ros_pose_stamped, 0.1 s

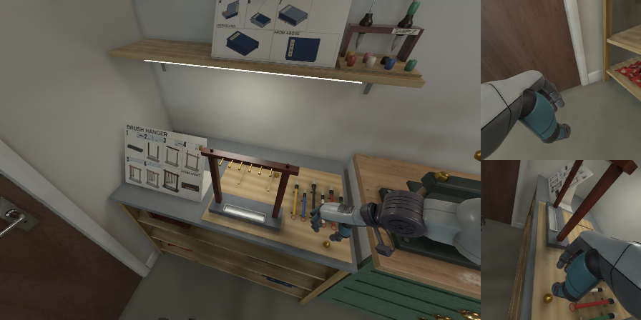R 403 -307 917, -3 -2 -100, 70 71 -4, 33, tips 21 31 153, 30 84 155, 6 85 154. L 215 324 365, 25 1 -97, -25 -97 -7, 40, tips 21 -27 153, 30 -88 154, 6 -88 155. Base. Camera 130 -3 1537, 72 -2 -70, -3 -100 0
right_pose: {position: {x: 0.4029, y: -0.3070, z: 0.9169}, orientation: {x: -0.380, y: -0.925, z: 0.016, w: 0.008}}
right_gripper: {position: 0.0332}
right_thumb: {thumb_x: 0.0212, thumb_y: 0.0311, thumb_z: 0.1534}
right_index: {index_x: 0.0299, index_y: 0.0845, index_z: 0.1547}
right_middle: {middle_x: 0.0057, middle_y: 0.0851, middle_z: 0.1545}
left_pose: {position: {x: 0.2150, y: 0.3239, z: 0.3651}, orientation: {x: -0.983, y: 0.128, z: -0.126, w: 0.020}}
left_gripper: {position: 0.0404}
left_thumb: {thumb_x: 0.0215, thumb_y: -0.0274, thumb_z: 0.1534}
left_index: {index_x: 0.0297, index_y: -0.0885, index_z: 0.1544}
left_middle: {middle_x: 0.0060, middle_y: -0.0879, middle_z: 0.1549}
base: {forward: 0.0000, left: 0.0000, turn_left: 0.000}

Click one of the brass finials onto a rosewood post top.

right_pose: {position: {x: 0.3941, y: -0.3353, z: 0.8913}, orientation: {x: -0.454, y: -0.891, z: 0.007, w: 0.001}}
right_gripper: {position: 0.0333}
right_thumb: {thumb_x: 0.0211, thumb_y: 0.0309, thumb_z: 0.1534}
right_index: {index_x: 0.0299, index_y: 0.0844, index_z: 0.1547}
left_pose: {position: {x: 0.2149, y: 0.3238, z: 0.3649}, orientation: {x: -0.984, y: 0.128, z: -0.126, w: 0.020}}
left_gripper: {position: 0.0403}
left_thumb: {thumb_x: 0.0216, thumb_y: -0.0273, thumb_z: 0.1535}
left_index: {index_x: 0.0297, index_y: -0.0880, index_z: 0.1546}
left_middle: {middle_x: 0.0059, middle_y: -0.0882, middle_z: 0.1545}
base: {forward: 0.0000, left: -0.0001, turn_left: 0.000}
